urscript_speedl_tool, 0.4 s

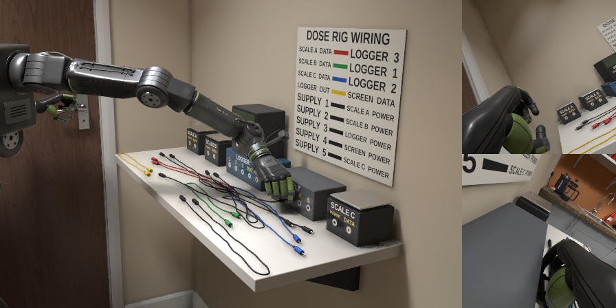R 151 481 1319, 23 97 -12, 39 -21 -90, 0, tips 15 36 106, 19 55 108, 7 45 63, -10 43 56, -22 41 51. L -555 334 1828, 79 58 17, -53 80 -27, 9, tips 18 -30 106, 17 -65 108, 6 -43 74, -10 -40 66, -22 -39 60. Base. Camera 504, 0 25 97, 100 -1 0

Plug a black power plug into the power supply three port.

speedl(in_tool([0.011, -0.013, 0.000, -0.02, 0.01, 0.10]), a=5) # right
rq_move(254) # right
set_thumb([0.000, 0.000, 0.000]) # right
set_index([0.000, 0.000, 0.000]) # right
set_middle([0.000, 0.000, 0.000]) # right
set_ring([0.000, 0.000, 0.000]) # right
set_little([0.000, 0.000, 0.000]) # right
speedl(in_tool([0.002, 0.000, -0.001, 0.00, 0.00, 0.00]), a=5) # left
rq_move(231) # left
set_thumb([0.000, 0.000, 0.000]) # left
set_index([0.000, 0.000, 0.000]) # left
set_middle([0.000, 0.000, 0.000]) # left
set_ring([0.000, 0.000, 0.000]) # left
set_little([0.000, 0.000, 0.000]) # left
set_base([0.000, 0.000, 0.000])
